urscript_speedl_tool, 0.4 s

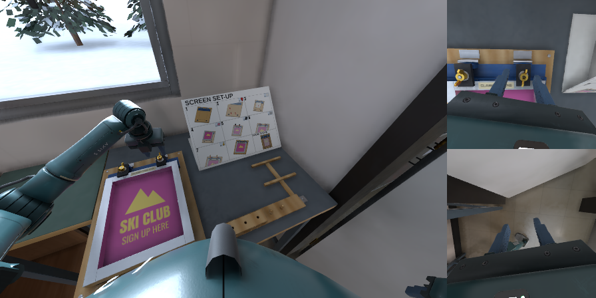R 489 515 8, 19 97 16, 64 1 -77, 50. L -266 412 420, -4 96 26, 99 0 17, 50. Base. Head 0 43. Camera 507, 0 68 73, 100 0 0

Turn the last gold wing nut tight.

speedl(in_tool([0.000, 0.000, 0.000, 0.00, 0.00, 0.00]), a=5) # right
rq_move(140) # right
speedl(in_tool([-0.008, -0.008, 0.024, 0.00, -0.56, 0.01]), a=5) # left
rq_move(140) # left
set_base([0.000, 0.000, 0.000])
set_head([0.00, 0.00])
